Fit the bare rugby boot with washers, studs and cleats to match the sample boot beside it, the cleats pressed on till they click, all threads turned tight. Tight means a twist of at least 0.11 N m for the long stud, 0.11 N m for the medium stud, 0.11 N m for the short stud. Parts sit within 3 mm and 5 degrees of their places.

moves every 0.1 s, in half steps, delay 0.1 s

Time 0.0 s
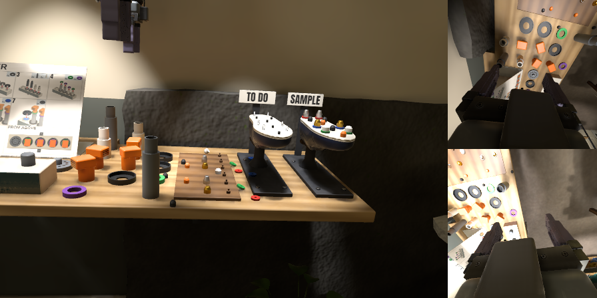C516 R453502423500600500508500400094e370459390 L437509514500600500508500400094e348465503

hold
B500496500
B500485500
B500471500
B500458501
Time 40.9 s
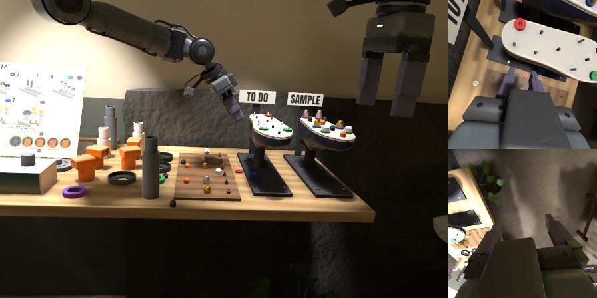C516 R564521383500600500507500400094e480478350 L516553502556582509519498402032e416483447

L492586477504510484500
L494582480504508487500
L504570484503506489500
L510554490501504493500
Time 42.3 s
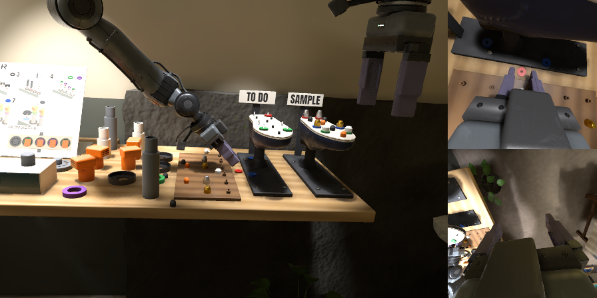C516 R564521383500600500507500400094e480478350 L517582496568573505508500400032e421485455

L511512500501500499500
L518514502
L517518500
L516516501
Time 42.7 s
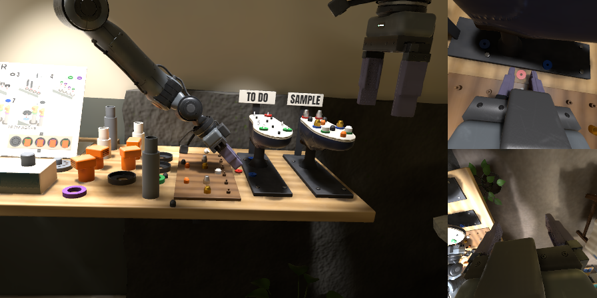C516 R564521383500600500507500400094e480478350 L519584496569572505508500400032e424486456

L511512503
L507508501
hold
L501502499
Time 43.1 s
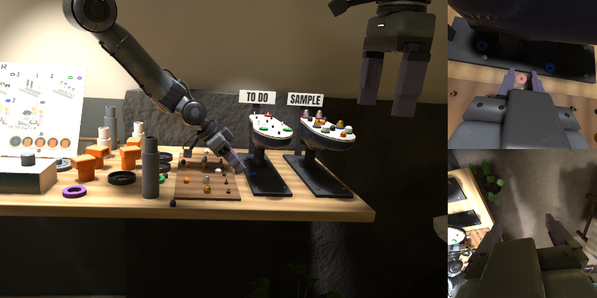C516 R564521383500600500507500400094e480478350 L522587496569572506508500400032e428486458

L500500500500500500486
L500500500
hold
hold
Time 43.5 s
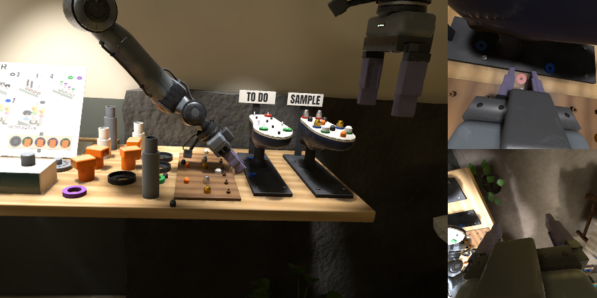C516 R564521383500600500507500400094e480478350 L522587496569572506508500400027e428486458

hold
hold
L500500500500500500495
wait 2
L494488500
L489474500
L486452503e468494470
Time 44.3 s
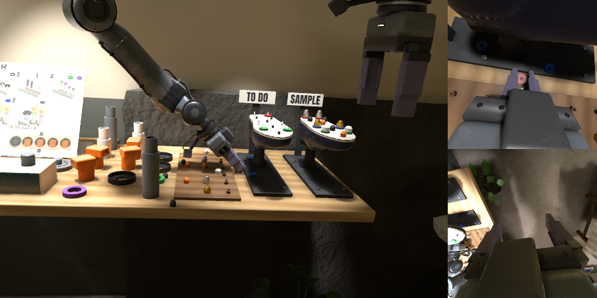C516 R564521383500600500507500400094e480478350 L521586496569572506508500400021e427486458

L490428510
L494412517
L498404521
L503402523
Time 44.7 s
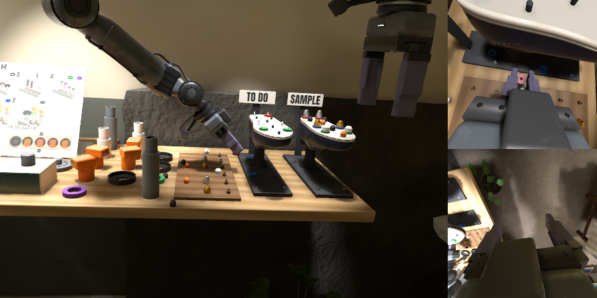C516 R564521383500600500507500400094e480478350 L519571498569572506508500400021e419485452

L507404524
L513406527
L518412530e504502510
L527430533500500500500
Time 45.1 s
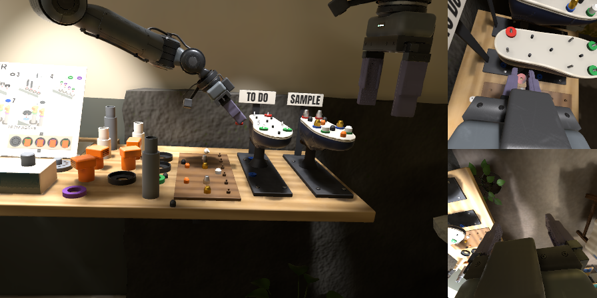C516 R564521383500600500507500400094e480478350 L520549503569572506508500400021e414483452

L538452533
L544478533
L542502528
L525514517
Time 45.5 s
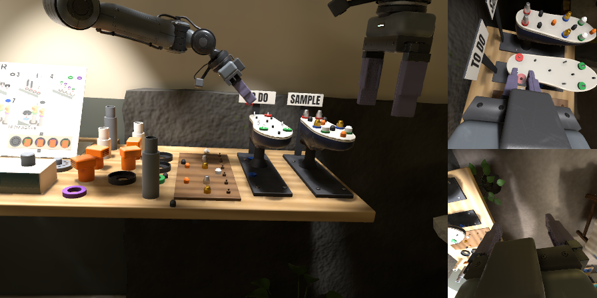C516 R564521383500600500507500400094e480478350 L528538510569572506508500400021e420485458

L510514507
L501510501
hold
hold
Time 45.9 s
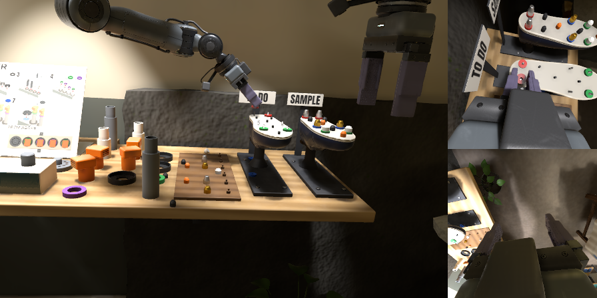C516 R564521383500600500507500400094e480478350 L531541513569572506508500400021e423486461

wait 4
L500502500
L500506500
L501508499
L501510499
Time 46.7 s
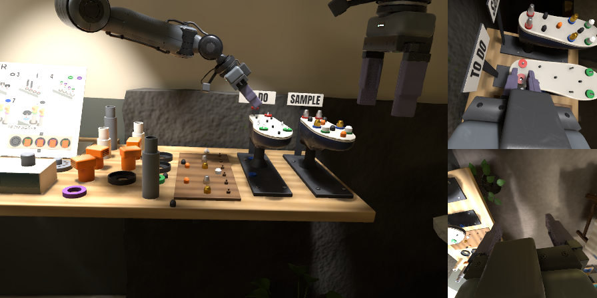C516 R564521383500600500507500400094e480478350 L531542513569572506508500400021e423486461

L499510499
L499508499
L500508500
L500510500
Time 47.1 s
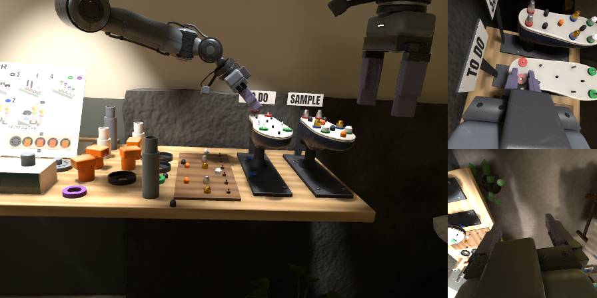C516 R564521383500600500507500400094e480478350 L531544512569572506508500400021e423486461

L500510500
L500510500
L500508500
L500508500
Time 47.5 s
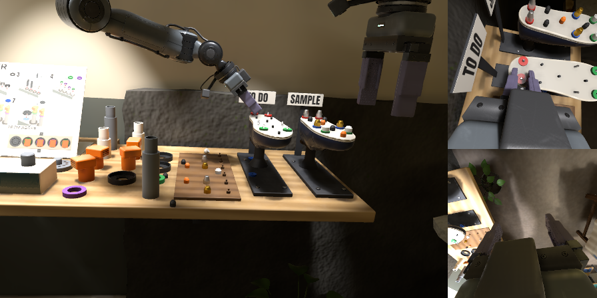C516 R564521383500600500507500400094e480478350 L531546512569572506508500400021e424486461

L500508500
hold
hold
L500500500
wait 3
L500500500500500500510
L500500500500500500508
hold
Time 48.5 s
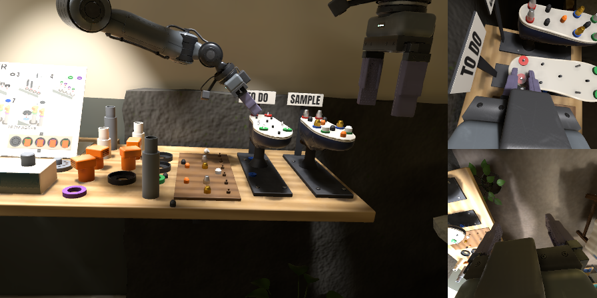C516 R564521383500600500507500400094e480478350 L531547513569572506508500400021e424486461

hold
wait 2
L500496500
L500486500
L493474504
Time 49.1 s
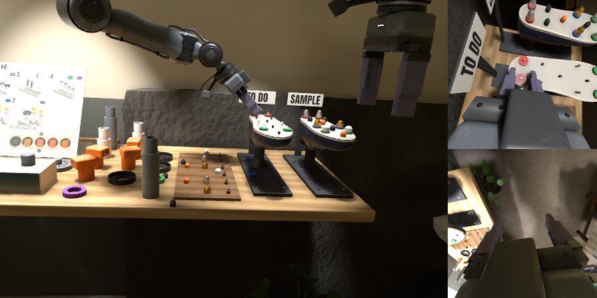C516 R564521383500600500507500400094e480478350 L531546513569572506508500400029e424486461

L479464510500502500500
L465468518499506499500
L456492527499508499500
L459524527500510497503
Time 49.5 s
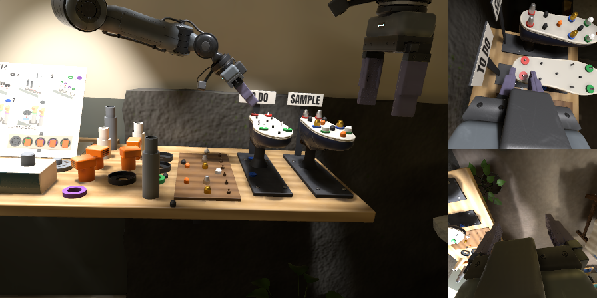C516 R564521383500600500507500400094e480478350 L527540515569572504506500400029e420485462

L474560520499514496500
L490584516499516496500
L501592513500516494500
L508594509500516494500
